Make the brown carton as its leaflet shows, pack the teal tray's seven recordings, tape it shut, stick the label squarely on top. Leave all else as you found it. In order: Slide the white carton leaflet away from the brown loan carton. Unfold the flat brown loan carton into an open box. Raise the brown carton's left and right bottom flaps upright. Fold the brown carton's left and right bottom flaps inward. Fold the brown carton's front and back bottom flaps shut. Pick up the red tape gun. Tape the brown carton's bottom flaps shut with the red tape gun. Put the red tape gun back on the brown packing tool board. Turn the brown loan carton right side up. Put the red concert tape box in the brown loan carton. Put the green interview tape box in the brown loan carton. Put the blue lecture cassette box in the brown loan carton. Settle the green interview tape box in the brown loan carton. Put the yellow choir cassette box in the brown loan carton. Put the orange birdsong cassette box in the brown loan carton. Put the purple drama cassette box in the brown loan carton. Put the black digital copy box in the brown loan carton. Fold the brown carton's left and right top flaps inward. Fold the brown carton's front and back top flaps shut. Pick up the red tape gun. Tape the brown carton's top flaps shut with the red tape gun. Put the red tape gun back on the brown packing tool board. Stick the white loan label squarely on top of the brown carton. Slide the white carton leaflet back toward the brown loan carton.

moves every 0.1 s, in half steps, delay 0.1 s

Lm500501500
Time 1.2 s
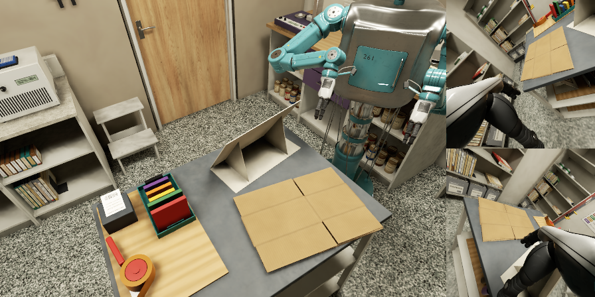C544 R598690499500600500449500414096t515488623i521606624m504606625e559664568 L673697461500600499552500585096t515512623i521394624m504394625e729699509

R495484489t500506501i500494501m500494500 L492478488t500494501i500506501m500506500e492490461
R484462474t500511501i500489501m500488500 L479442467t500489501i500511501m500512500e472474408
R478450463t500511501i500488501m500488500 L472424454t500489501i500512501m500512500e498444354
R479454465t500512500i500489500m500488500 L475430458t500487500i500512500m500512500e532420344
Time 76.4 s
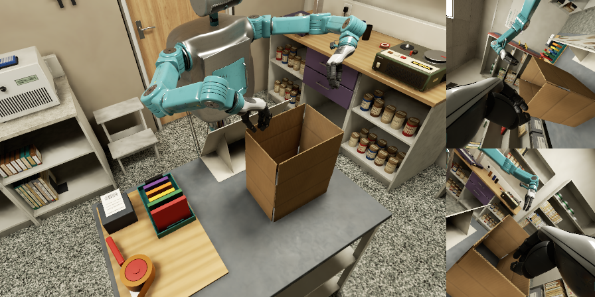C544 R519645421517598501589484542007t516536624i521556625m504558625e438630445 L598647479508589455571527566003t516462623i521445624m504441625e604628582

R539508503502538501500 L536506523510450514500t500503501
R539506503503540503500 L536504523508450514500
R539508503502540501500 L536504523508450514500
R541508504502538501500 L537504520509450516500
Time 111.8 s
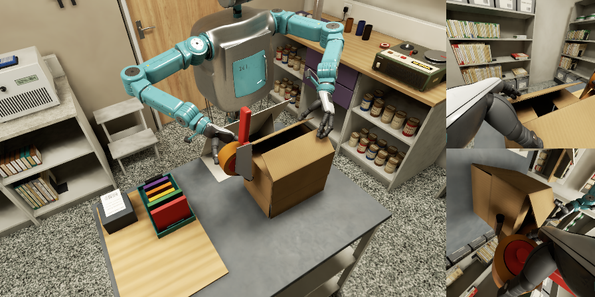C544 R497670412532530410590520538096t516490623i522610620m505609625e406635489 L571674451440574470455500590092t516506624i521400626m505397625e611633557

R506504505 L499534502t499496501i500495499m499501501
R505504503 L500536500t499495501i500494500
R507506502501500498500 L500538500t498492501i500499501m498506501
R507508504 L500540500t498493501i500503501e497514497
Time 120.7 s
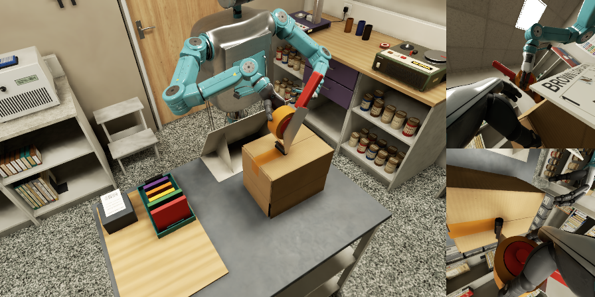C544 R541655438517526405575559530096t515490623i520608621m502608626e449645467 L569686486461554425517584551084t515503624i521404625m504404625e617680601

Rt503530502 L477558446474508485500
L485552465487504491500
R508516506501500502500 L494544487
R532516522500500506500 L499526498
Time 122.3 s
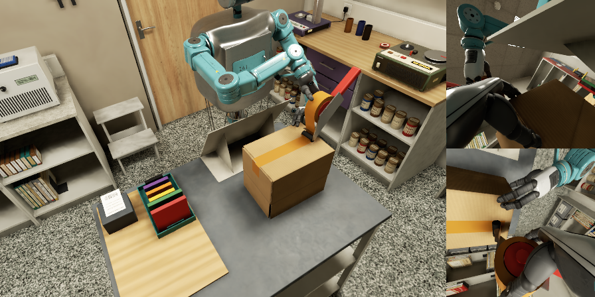C544 R578657461511516402558579519096t511489623i522608621m504608626e496641474 L565698478461544419528589535087t515504625i521401625m504402625e599695594

R514512506 Lt500492501
L499510496i500507502
hold
Rt510531503i495482504
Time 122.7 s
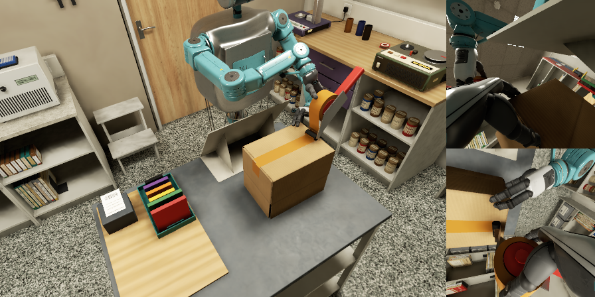C544 R581657462510516402556581519096t513489623i521608621m503608626e501640477 L565698478461545419528589536086t515501625i520399625m504400625e599695594

R508512500509504495500
R516512497515512495500
R525512501515512495500
R530510508
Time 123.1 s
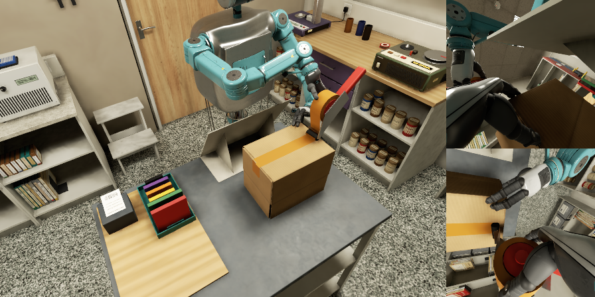C544 R582658462505520402557580520096t516488623i520607622m503607626e504639478 L566698478461545419528589536085t515500625i520399625m504400625e599695594

R529500514503500497500i497484503m501476501
R530488516500498500500
R532490517
R534500517498500501500t499531503m502476501e528482525
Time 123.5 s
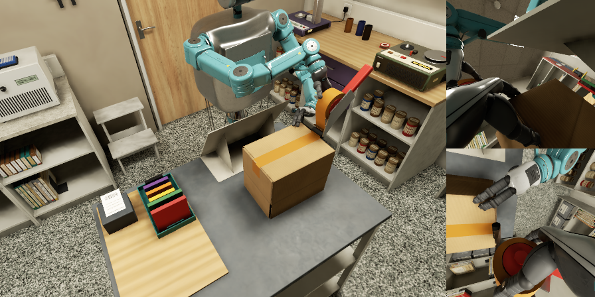C544 R588657465504522402556580520096t524489623i518607621m502606626e510638483 L566698477461545419528589536085t515500625i520399625m504400625e599695594

R525518513499500502500t494530503m503476501e522480518
R512532507497500503500t492530503i500484504e509488508
R495536497499500502500t491530503e494502495
R479522487499500502500t492530502e483504484
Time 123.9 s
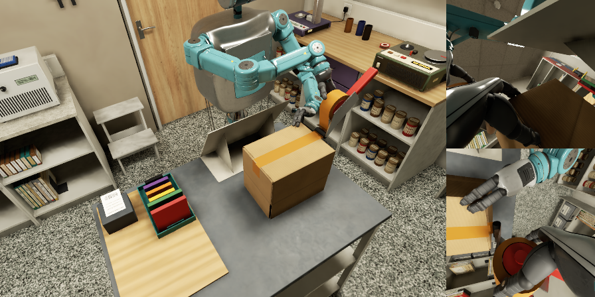C544 R593662467503520402554582518096t522489623i518607621m503607626e514635487 L566698477461545419528589536085t515500625i520399625m504400625e599695594

R477512486t493530502i500483504
R487508491
R494518495t492529502i501482504m503474501
R497534497499500502500
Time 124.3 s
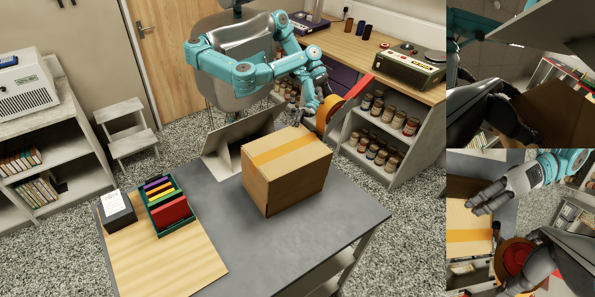C544 R590664465503520402554582519096t520490623i519608621m503608626e511636484 L565698477461545419528589536084t515498625i521399625m504400625e599695593

R495546497t491529502
R494550495
R497538497
hold
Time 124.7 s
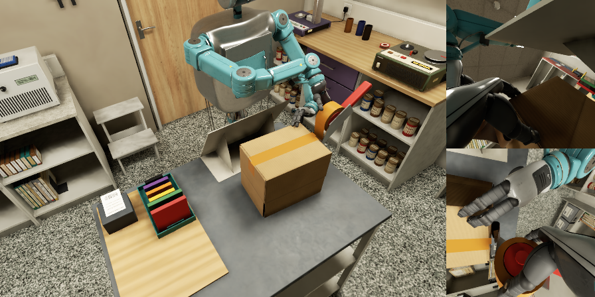C544 R589674465504520402554582519096t516490623i520608621m504609626e511641484 L565698477461545420528589536083t515497625i521399625m504400625e599695593

hold
R498500499t494529502i501483504m501473501
hold
R508498500500504500500
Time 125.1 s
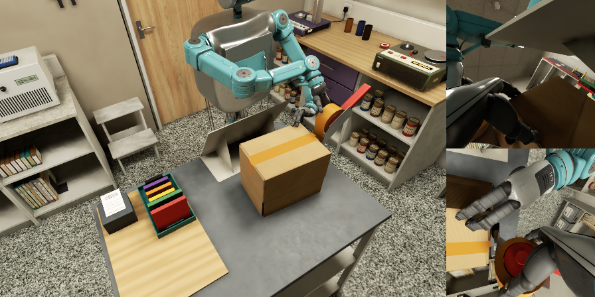C544 R589675466503520402554582519096t515490623i520608621m504609626e511642484 L565698477461545419528589535083t515497625i521399625m504400625e599695593

R537488504500516494500
R565472514504522484500
R575448527510514476500e555460558
R563426527515504468500e528442529
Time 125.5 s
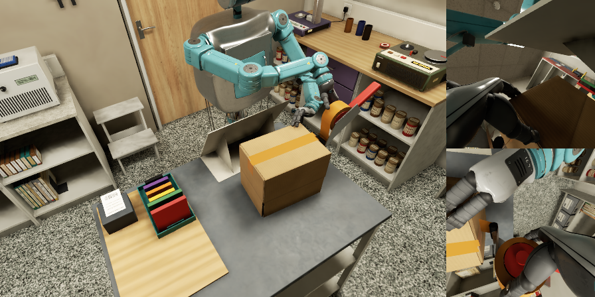C544 R598671467494522403562577514096t512490623i522608621m506609626e518641491 L565698477461544419528589535082t515497625i521399625m504400625e599695593

R522406512517500459500e485434479
R481406491519500459500t500529502i498483503m499472500e449458440
R441418470516500462500
R418434458515500468500
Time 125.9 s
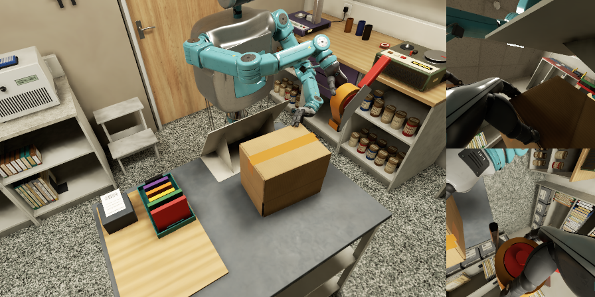C544 R602656469500533406578559521096t512490623i522607621m506609626e517630489 L565698477461544419528589535082t515497625i521399625m504400625e599695593

R404452454513500473500t500529502
R400466453510500478500
R398478452507500481500
R395486450507500483500
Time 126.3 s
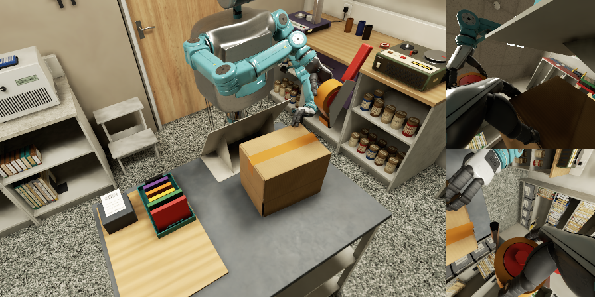C544 R584646461508541409588541526096t514490623i521607621m505609626e495631473 L565698477461545419528589535082t515497625i521399625m504400625e599695593

R395488450508502485500
R399492449507502488500t499529502 L504496501502502499500
R412496449503500491500 L513454502502510499500
R432502454501498496500e410506494 L518424503502514499500
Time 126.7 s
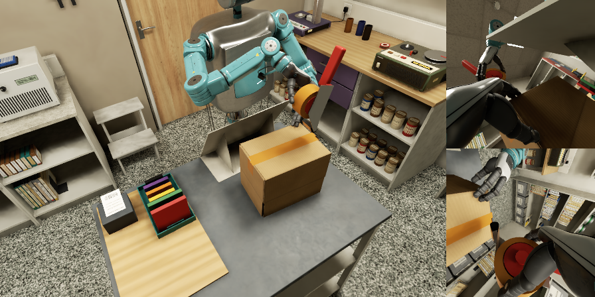C544 R563644451513545411591529528096t515490623i521607621m505609626e471635466 L565698477460545420529589535081t515497626i521400625m504401625e599694593

R463502474 L512440505500510500500t500506499i500499499m500501500e552454491
L503478503m500499500e530470495
L501496502500502500500e520478496
Li500499500e519480494
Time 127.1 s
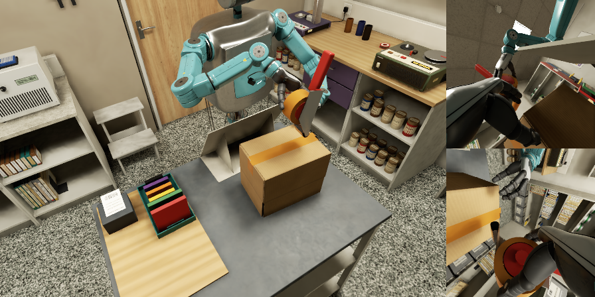C544 R553644445514545412592527529096t516490623i521607621m505608626e459635465 L567687478455545423531589534082t515501625i521404625m504404625e609686592

R494498495 L502494499501500502500t500504500i500497500m500497500e520478496
R471500480501500498500 L516462491502494508500t500509499i500493500m500492500e522474496
R447504462501498496500 L530428481504488513500t500509498i500492499m500491500
R431506452501498496500 L542416458504480522500
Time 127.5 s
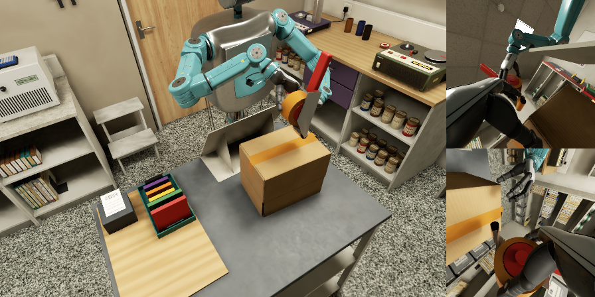C544 R550645442515545412592527529096t516490623i521607621m505608626e457636465 L570682476456545422527589536095t515508624i521398625m504398625e613681591

R428506449503496495500 L548424437506476527500
R431506450 L553434427511472530500
R431506450501498498500 L555438425516472533500
R431506450501498496500 L552438424521472535500
